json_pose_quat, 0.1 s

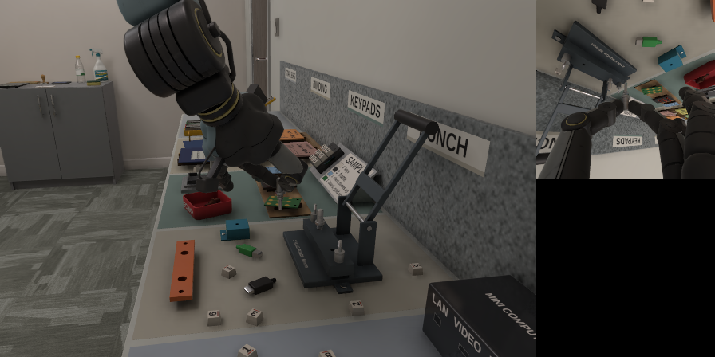R 716 -54 135, 47 49 -73, -72 70 0, 4, tips 0 -15 175, 30 96 176, 0 13 177, -30 99 175. Camera 630 -661 351, 11 94 -33, 99 -12 -1
{"arm": {"position": [0.716, -0.054, 0.135], "rotation": [0.335, -0.362, 0.858, 0.143], "gripper": 0.004, "thumb": [0.000, -0.015, 0.175], "index": [0.030, 0.096, 0.176], "middle": [0.000, 0.013, 0.177], "ring": [-0.030, 0.099, 0.175]}}

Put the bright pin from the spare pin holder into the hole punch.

{"arm": {"position": [0.752, -0.093, 0.134], "rotation": [0.340, -0.355, 0.860, 0.137], "gripper": 0.000, "thumb": [0.000, 0.011, 0.161], "middle": [0.000, -0.027, 0.153], "ring": [-0.030, 0.098, 0.175]}}
